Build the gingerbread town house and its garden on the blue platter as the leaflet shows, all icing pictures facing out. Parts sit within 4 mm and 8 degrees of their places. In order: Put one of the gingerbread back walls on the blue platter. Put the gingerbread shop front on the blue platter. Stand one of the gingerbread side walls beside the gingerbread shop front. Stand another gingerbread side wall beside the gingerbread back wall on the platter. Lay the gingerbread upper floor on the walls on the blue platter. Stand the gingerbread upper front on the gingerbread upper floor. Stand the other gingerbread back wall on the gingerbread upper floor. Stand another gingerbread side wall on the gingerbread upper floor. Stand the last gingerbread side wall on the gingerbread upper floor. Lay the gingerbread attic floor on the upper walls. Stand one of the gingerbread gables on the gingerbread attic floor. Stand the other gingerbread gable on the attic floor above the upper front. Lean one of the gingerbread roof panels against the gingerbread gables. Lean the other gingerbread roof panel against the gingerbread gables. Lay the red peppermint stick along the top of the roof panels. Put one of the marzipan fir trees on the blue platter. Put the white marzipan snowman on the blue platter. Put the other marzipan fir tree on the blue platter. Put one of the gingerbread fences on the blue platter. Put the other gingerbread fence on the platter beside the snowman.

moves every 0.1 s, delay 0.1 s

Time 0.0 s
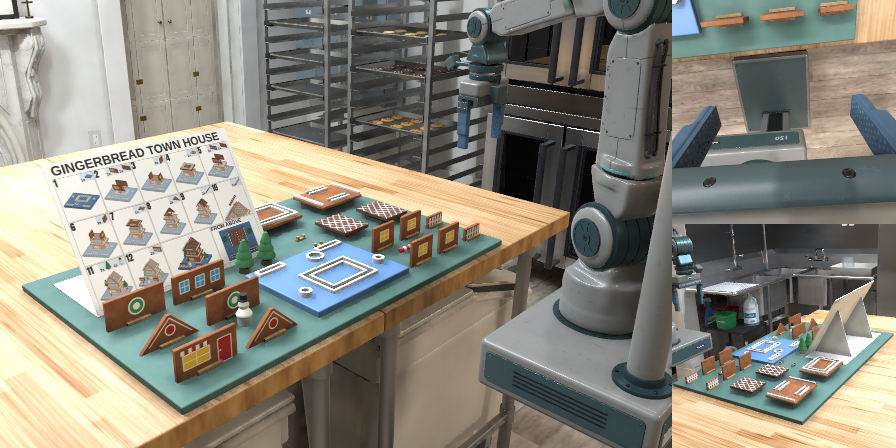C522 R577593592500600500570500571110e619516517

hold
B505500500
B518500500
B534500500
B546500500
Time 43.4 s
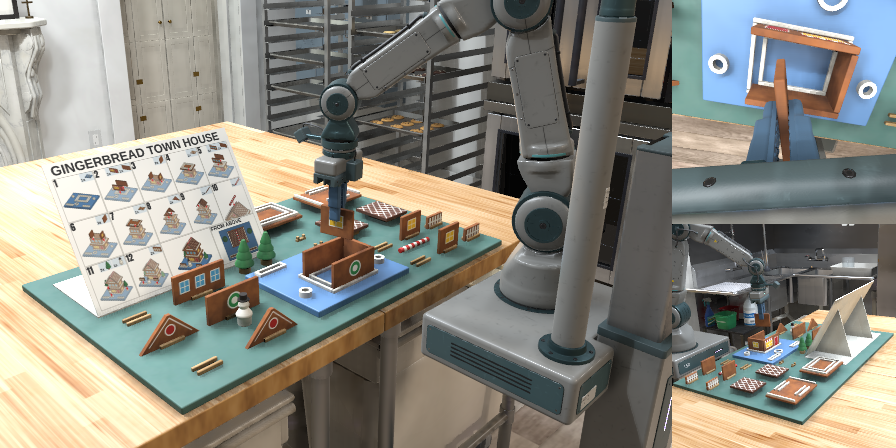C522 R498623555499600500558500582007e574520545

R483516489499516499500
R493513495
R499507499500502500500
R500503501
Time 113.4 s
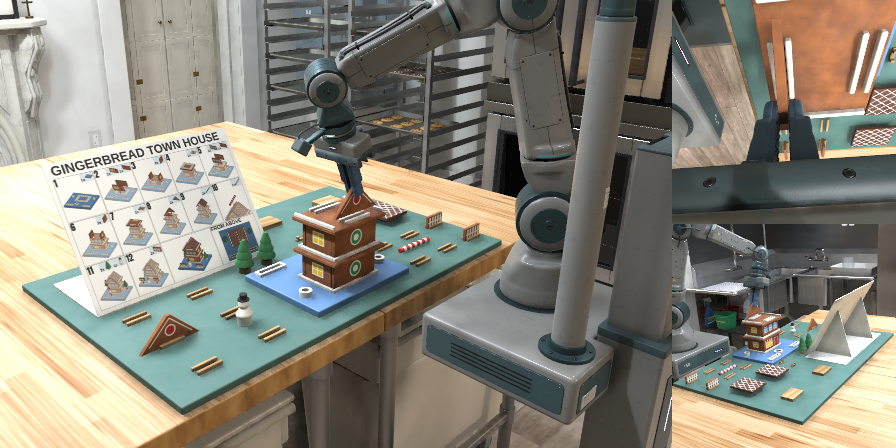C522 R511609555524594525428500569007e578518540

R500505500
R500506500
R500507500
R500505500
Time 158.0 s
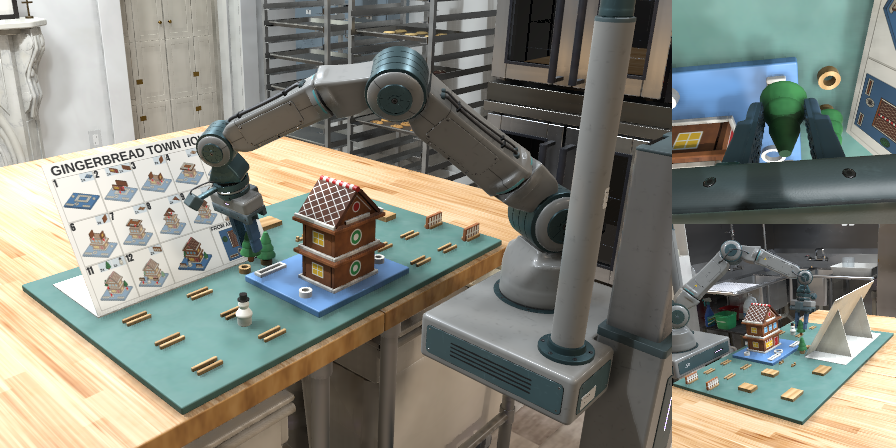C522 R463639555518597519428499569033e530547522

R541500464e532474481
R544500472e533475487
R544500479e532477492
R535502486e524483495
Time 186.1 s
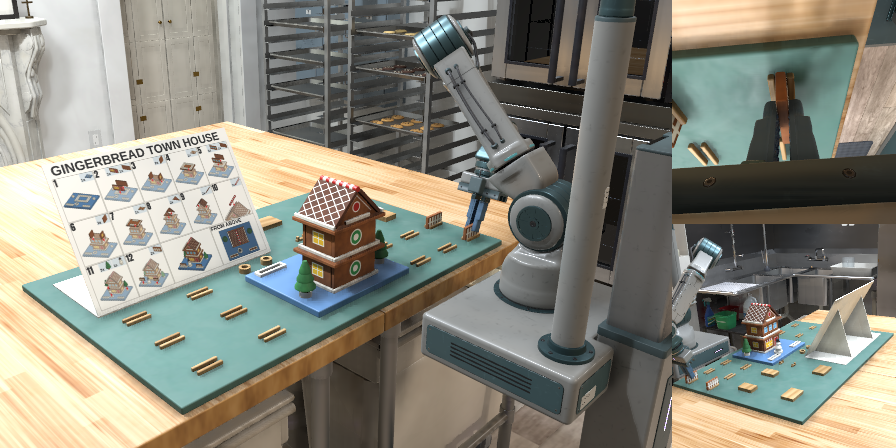C522 R582652621474593473572500431008e555542585

R483464499500489500500e498483470
R468457497500479500500e498480462
R455457495500470500500e497482460
R446466493500463500500e494489465
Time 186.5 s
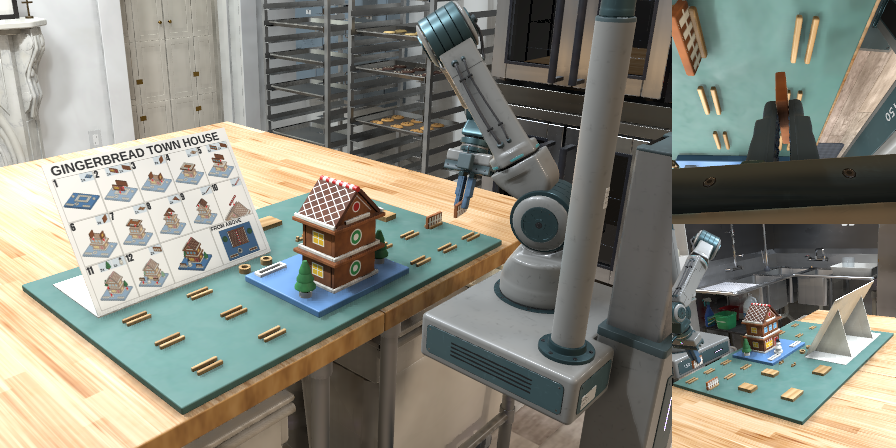C522 R570635620483593467589500455008e554534570

R441476491499459500500
R440488489499458500500
R442497487500458500500
R444501484500459500500e481508482
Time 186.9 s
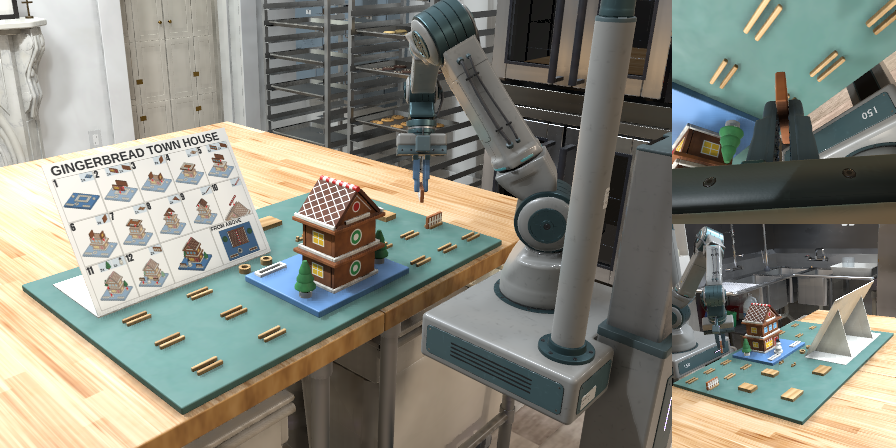C522 R545629615506593463599500515008e549534559

R445501482500459500500e481509482
R446502480499458500500e483508482
R447502478499458500500e484508482
R448502476500459501500e486507480
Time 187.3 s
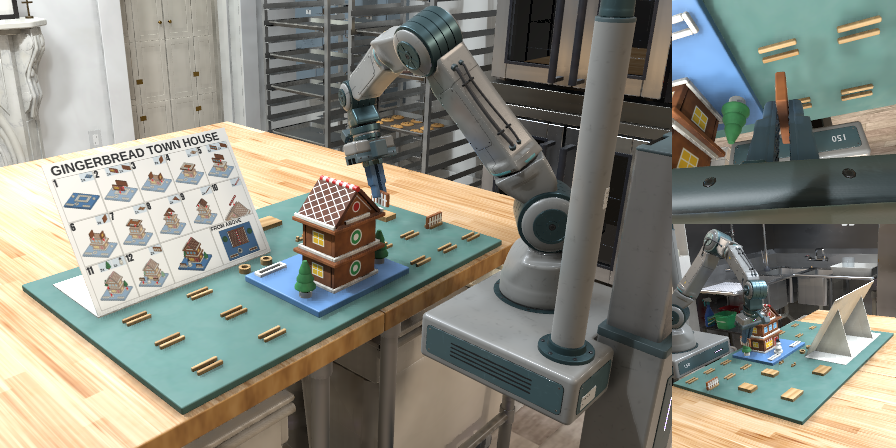C522 R521629607527592473571500570008e541537552

R449502474500459501500e487507479
R451501472500459500500e488507478
R451501470500459500500e490507478
R451502466500459500500e491507477
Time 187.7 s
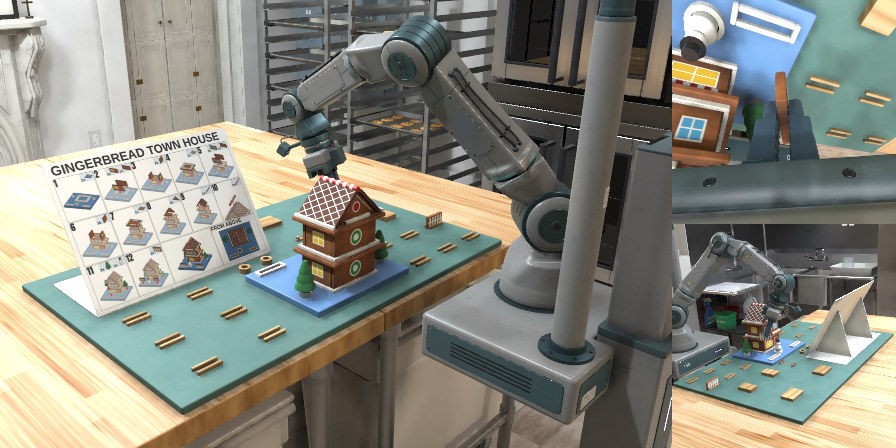C522 R499630595537593494517500599008e535541542

R452502464500458501500e493507476
R453501461500458501500
R455502459500460500500
R460504461500464500500
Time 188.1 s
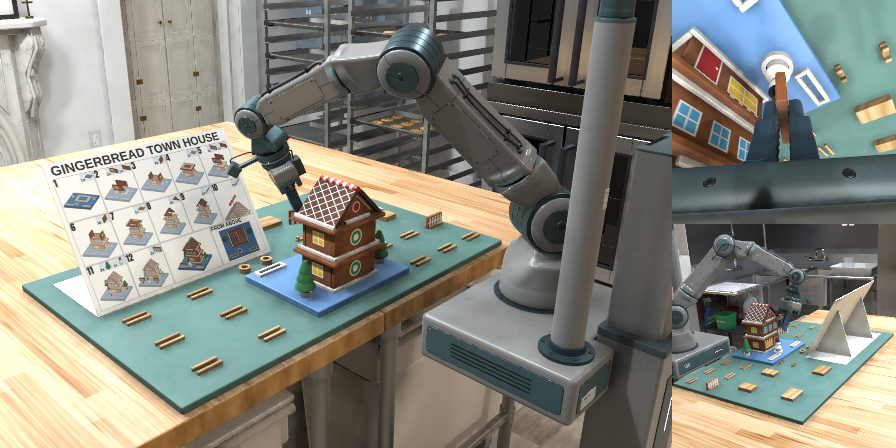C522 R479630578534593517456500590008e532544532

R466508466500469500500
R477515476500479501500
R487523486500488501500
R495528495500495500500
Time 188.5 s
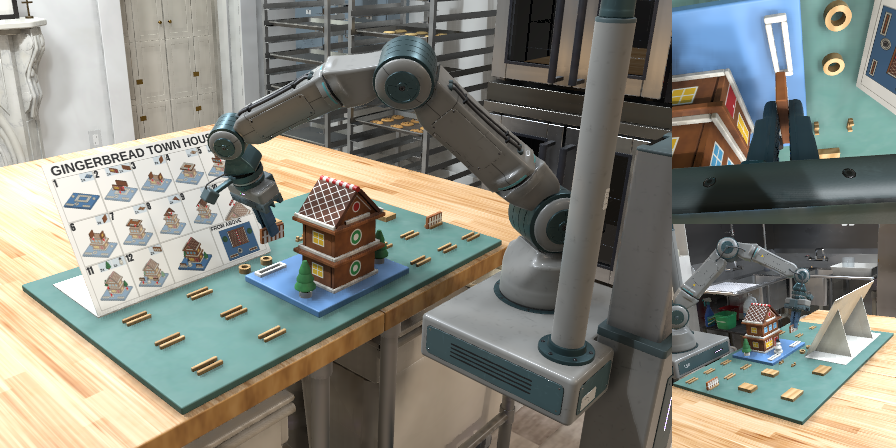C522 R468637567526593527429500570008e530547527

R499528498e490511495
R501521500e493508496
R501512500
R500505500
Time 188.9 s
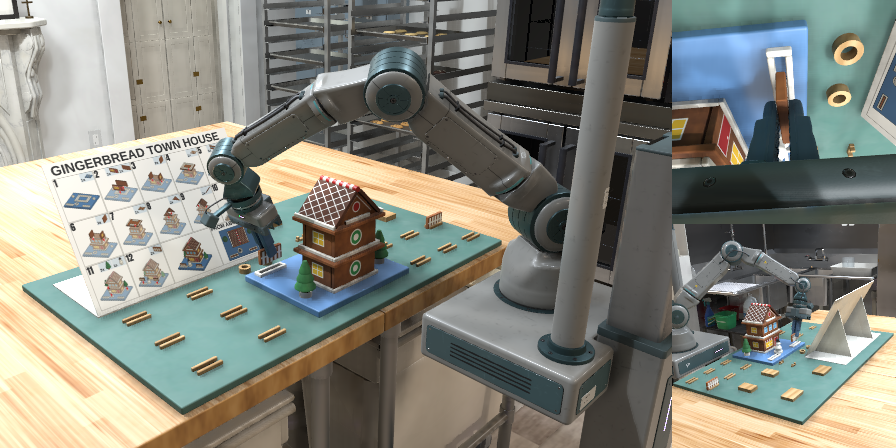C522 R468646566526593527428500569008e526551526

hold
R500501500
hold
hold
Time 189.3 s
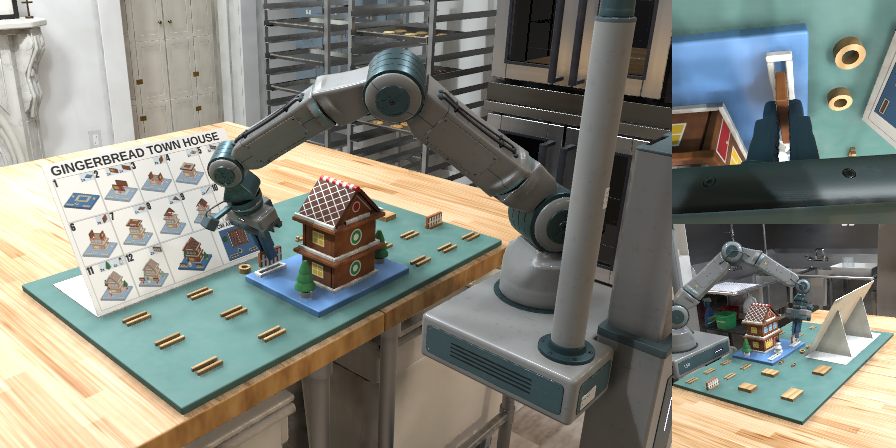C522 R468647566526593527428500569008e526551526

hold
R500502500
R501506501
R501507501
R500506500
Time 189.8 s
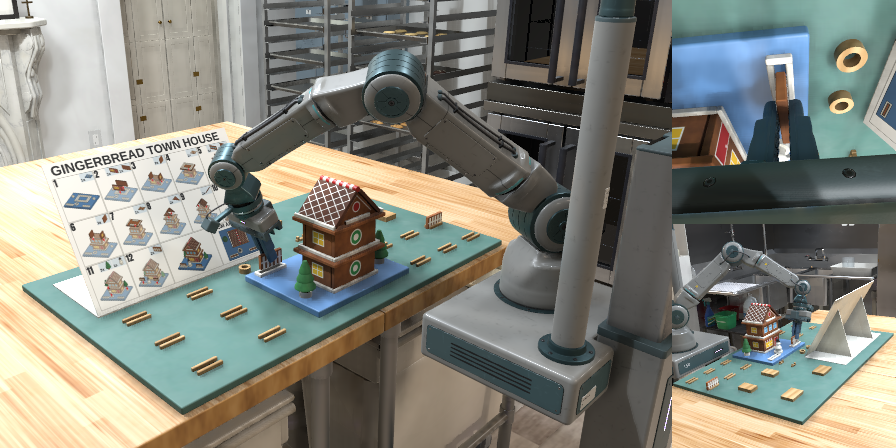C522 R468649567526593527428500569008e526552526

R500506500
R500507500
R500505500
hold
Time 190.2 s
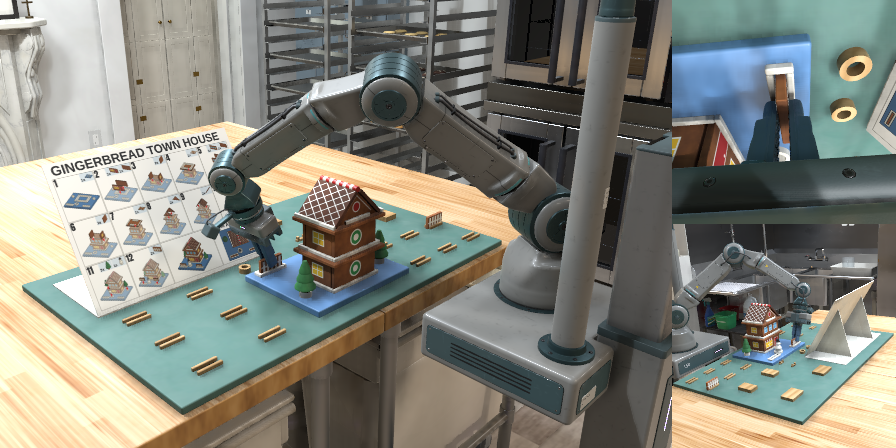C522 R468651566526593527428500569008e525553526

hold
R500500500499500500510
hold
hold
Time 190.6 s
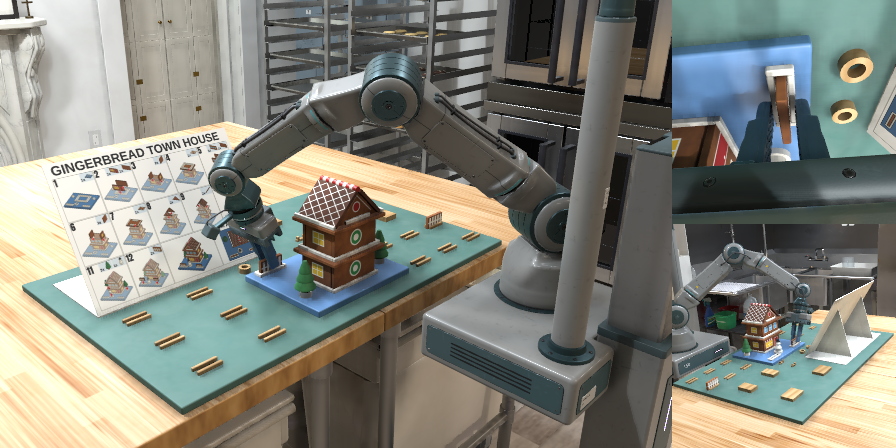C522 R468651566526593526428501569018e525553526

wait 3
R501494500
R501487501
R502481504
R504480510
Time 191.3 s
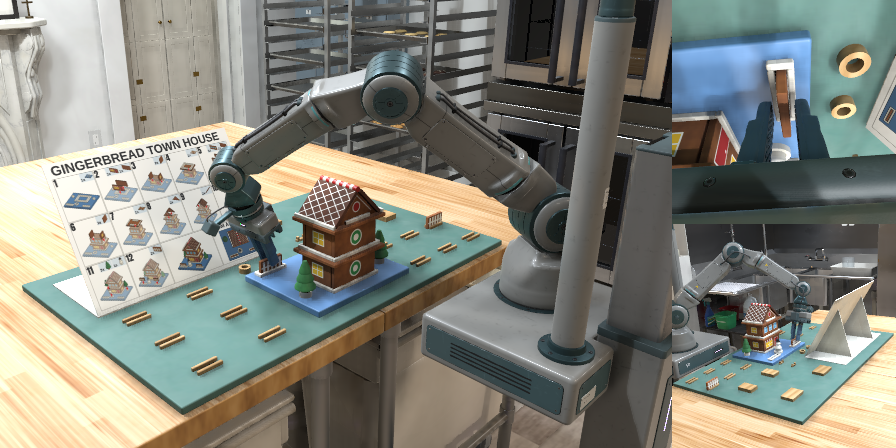C522 R468647567526593526428500569018e527550527

R510485522
R518492535
R526496547e509489516
R532496554500500500504
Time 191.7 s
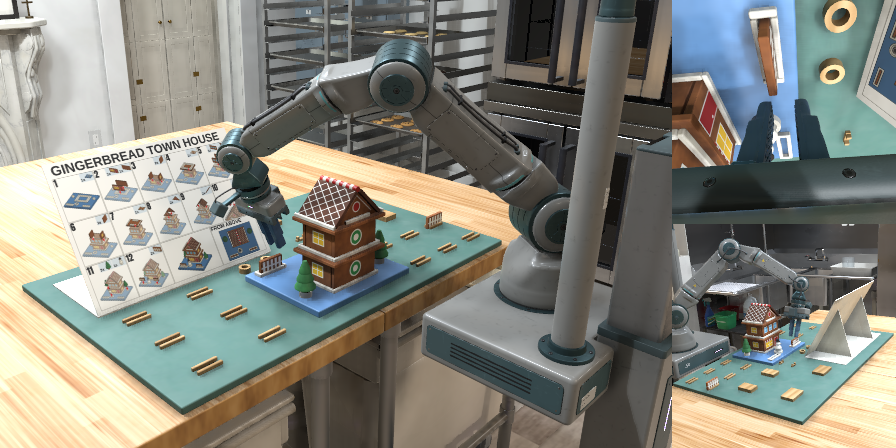C522 R474642578526593526428500569018e530546533

R536495554
R539495552
R541495549501500500500
R543496546e515488517
